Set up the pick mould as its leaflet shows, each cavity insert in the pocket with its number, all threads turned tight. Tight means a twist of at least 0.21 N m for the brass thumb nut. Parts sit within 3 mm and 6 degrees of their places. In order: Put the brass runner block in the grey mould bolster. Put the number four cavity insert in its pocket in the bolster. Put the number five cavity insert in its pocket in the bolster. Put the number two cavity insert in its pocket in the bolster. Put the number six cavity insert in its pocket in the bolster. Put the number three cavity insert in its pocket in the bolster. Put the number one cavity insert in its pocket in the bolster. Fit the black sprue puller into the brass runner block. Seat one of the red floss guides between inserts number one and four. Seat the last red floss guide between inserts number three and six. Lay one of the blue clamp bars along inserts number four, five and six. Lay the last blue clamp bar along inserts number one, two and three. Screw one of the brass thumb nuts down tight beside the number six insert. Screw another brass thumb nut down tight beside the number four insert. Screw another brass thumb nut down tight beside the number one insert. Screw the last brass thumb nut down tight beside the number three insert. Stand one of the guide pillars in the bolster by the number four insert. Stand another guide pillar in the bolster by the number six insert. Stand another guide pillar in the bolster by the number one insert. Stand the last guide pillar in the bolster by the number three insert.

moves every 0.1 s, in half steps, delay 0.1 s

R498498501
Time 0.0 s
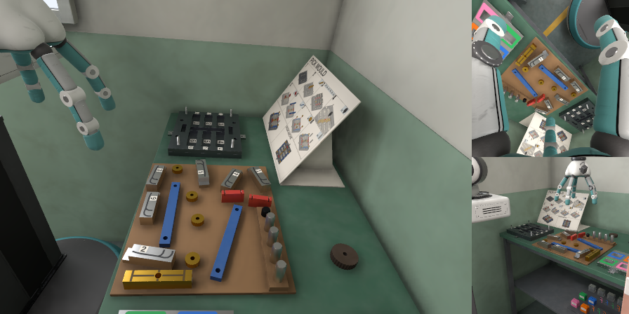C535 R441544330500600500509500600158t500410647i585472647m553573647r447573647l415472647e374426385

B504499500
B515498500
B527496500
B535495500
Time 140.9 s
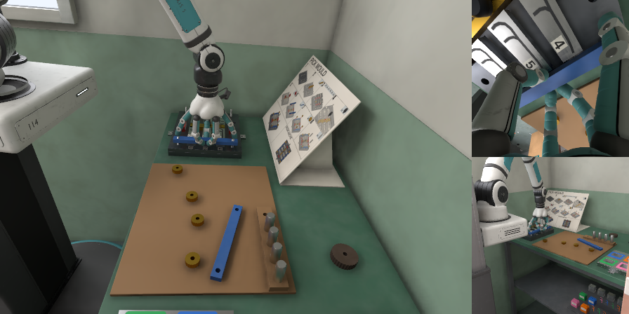C535 R485612440499600501503501400021t500482646i589471645m510515646r490516646l410471645e428468415

Rt500499500m501500499r499500499
Rt500498500m501502500r499502500
Rt500497500m502502500r499502500
Rt500497500
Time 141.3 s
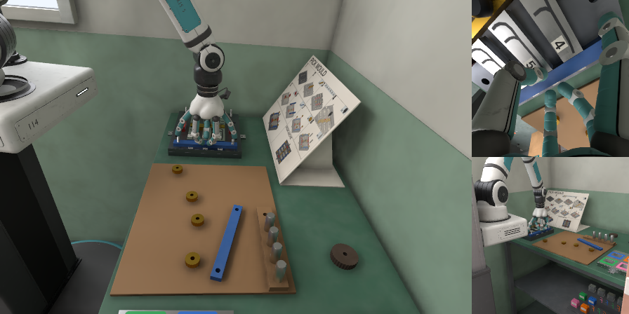C535 R484612440499600501503501400024t500480646i589471645m511516646r489516645l410471645e428468415

Rt500499500
hold
hold
R501498487500496500500
R503494473498490501500
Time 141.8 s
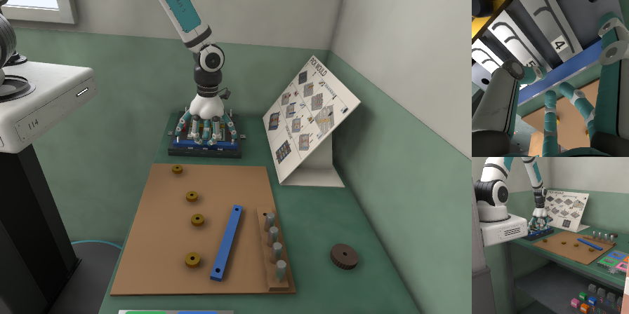C535 R485612440499600501504501400026t500479646i589471645m513517646r488517645l410471645e428469415

R507488451497478500500
R512482430499466498500t500499500i510497495m501501500r499501500l490497495
R518482407499458498500i511496494l492505497
R523488391499454498500l493503497
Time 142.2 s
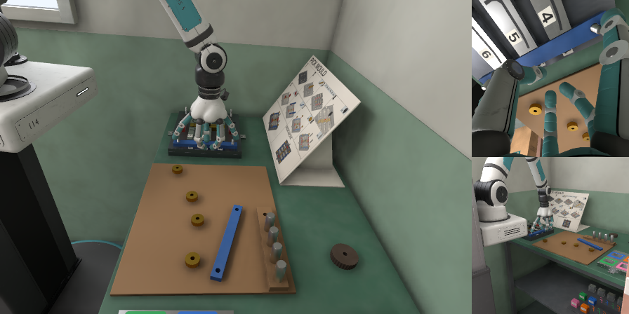C535 R487610428499600500522500402027t500478646i595469643m513517646r488517645l404467642e427467411

R524494388499452498500t500499501i507497495m501501501r499501501l491498494
R522496389500452500500t500499501i508497494r499501501l489497492
R522496389500454500500t500499501i508497494m500501501r499501501l490496492
R524498388500454500500i506498495m500501500l493497494
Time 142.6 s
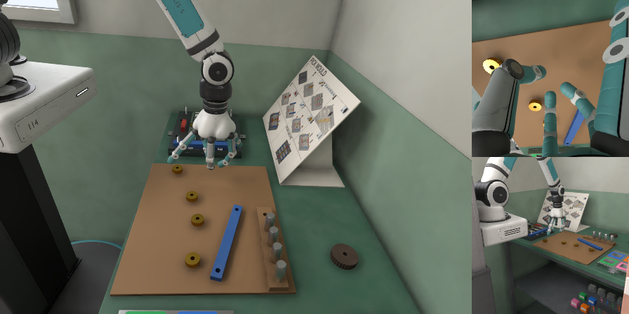C535 R493609404499600500554500416030t500477646i605466636m514519646r487518646l394466635e429466400

R523498386497454500500i505499496r499501500l496498496
R523498386497454500500l498499498
R522498389500454500500i504499496
R523498391500454500500i503499497l497499497
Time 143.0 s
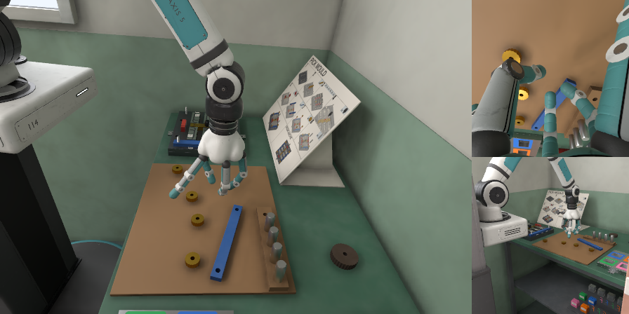C535 R498609379500600500579500439031t500476647i610465632m514519646r486519646l390464631e431468389

R521502395499456498500i503499497
R519506406499458498500
R514514426498464501500
R510518449498474501500i503499497
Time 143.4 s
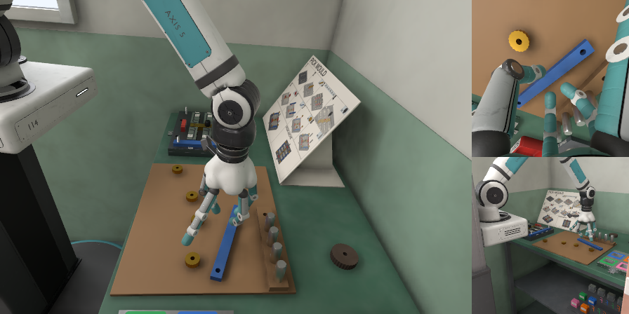C535 R503610358500600500595500468032t500476647i610464632m514519646r486520646l389464631e435473378

R505516472499486498500i503499497
R500510490
hold
R498500501
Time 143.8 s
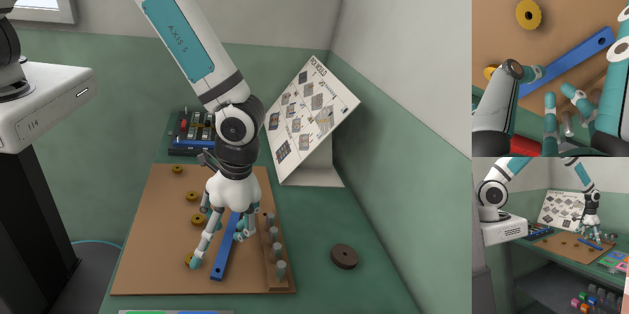C535 R504613353500600500597500477032t500476647i611464631m514519646r486520646l389464631e437476374

hold
hold
R498502501500498500500t500498500m501502500r499502500
R500506503
R498514501t500498500
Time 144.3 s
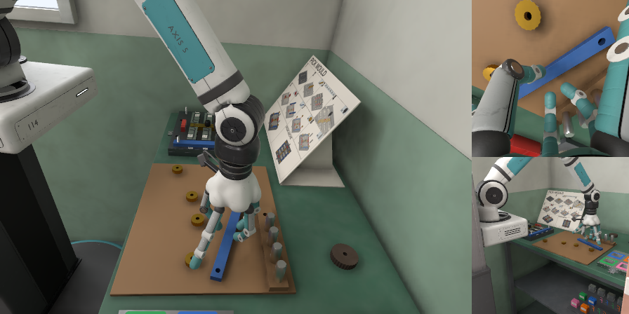C535 R504613353500600500597500477032t500476647i611464631m514520646r486520646l389464631e437477374

R498522501
R497524500
R499524498
R499518498
